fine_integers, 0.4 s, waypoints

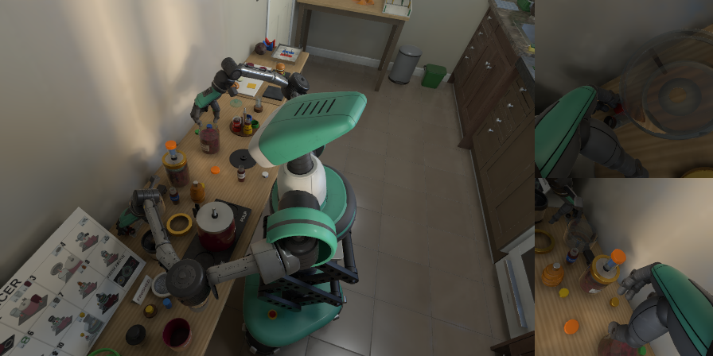R 404 -298 277, -1 0 -100, 94 35 0, 41, tips 15 19 124, 24 75 125, 6 75 125, -10 40 66, -21 39 60. L 607 44 36, -14 3 -99, -99 4 14, 96, tips 15 12 123, 21 -106 124, 5 -106 125, -13 -107 122, -28 -104 102. Base. Camera 164 607 996, 0 -66 -75, -100 -6 6
40440,-29820,27749,-17857,-25776,20,4140,1500,1870,12420,2364,7495,12547,638,7525,12517,-992,4008,6573,-2148,3863,5957,60731,4430,3619,21122,-22082,-1884,9600,1510,1201,12308,2106,-10572,12421,457,-10634,12481,-1252,-10686,12156,-2813,-10443,10218,0,0,0

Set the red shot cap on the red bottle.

40500,-29798,27743,-17855,-25773,26,4119,1512,1872,12419,2361,7500,12544,585,7541,12515,-998,4011,6572,-2125,3858,5963,61875,5363,3355,22335,-20663,-1979,9600,1510,1201,12308,2106,-10572,12421,431,-10732,12508,-1252,-10686,12156,-2813,-10443,10218,-26,-11,0
